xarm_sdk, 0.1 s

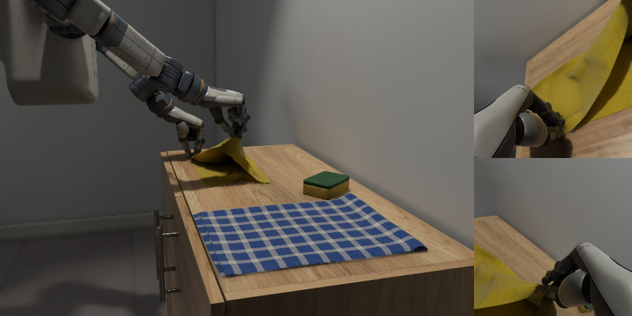R 424 -296 109, 37 12 -92, 91 14 38, 0, tips 15 38 125, 24 49 125, 5 47 125, -11 43 56, -22 42 51. L 346 -112 17, 9 1 -100, -98 -16 -9, 0, tips 15 -38 126, 25 -50 126, 7 -51 127, -10 -41 66, -21 -39 60. Camera 179 -1264 309, 24 94 -25, 97 -24 0
right.set_servo_cartesian([423.7, -296.4, 108.7, 157.5, -3.4, 100.2])
right.set_gripper_position(0)
right.move_thumb(14.7, 38.1, 124.9)
right.move_index(24.0, 49.1, 125.4)
right.move_middle(4.7, 47.1, 125.3)
right.move_ring(-10.5, 43.1, 55.8)
right.move_little(-22.0, 41.7, 51.0)
left.set_servo_cartesian([345.7, -112.0, 17.3, -174.7, -0.2, -81.0])
left.set_gripper_position(0)
left.move_thumb(14.8, -37.9, 125.9)
left.move_index(24.9, -49.8, 125.6)
left.move_middle(6.9, -51.2, 126.9)
left.move_ring(-10.0, -40.5, 66.2)
left.move_little(-21.3, -39.1, 59.9)

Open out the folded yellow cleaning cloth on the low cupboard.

right.set_servo_cartesian([423.7, -296.4, 108.6, 157.5, -3.4, 100.2])
right.move_thumb(17.0, 55.1, 118.7)
right.move_index(21.6, 40.5, 121.5)
right.move_middle(4.9, 39.7, 121.1)
right.move_ring(-10.7, 43.5, 55.6)
right.move_little(-21.5, 41.7, 50.9)
left.set_servo_cartesian([345.8, -111.9, 17.2, -174.8, -0.2, -81.0])
left.move_thumb(15.3, -46.9, 123.4)
left.move_index(24.1, -47.3, 125.2)
left.move_middle(6.5, -46.6, 125.4)
left.move_ring(-10.1, -40.9, 66.3)
left.move_little(-20.5, -39.1, 59.9)
